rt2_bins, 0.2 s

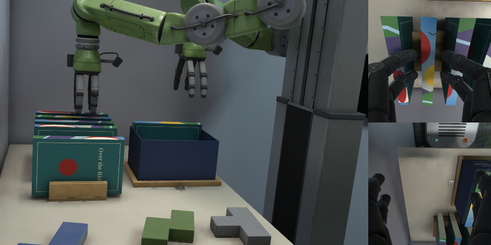R 201 -190 205, 0 0 -100, -4 100 0, 126, tips 18 -74 147, 18 74 147, -18 74 147, -18 -74 147. L 513 -81 159, -1 0 -100, 0 100 0, 36, tips 18 26 146, 18 -26 146, -18 -26 146, -18 26 146. Camera 617 1116 372, -29 -94 -19, -96 28 9

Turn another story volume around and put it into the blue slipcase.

0 128 128 128 128 128 128 0 128 128 128 128 128 128 128 128 128 128 128 128 142 126 126 128 128 128 183 128 128 128 128 128 128 128 128 128 128 128 128
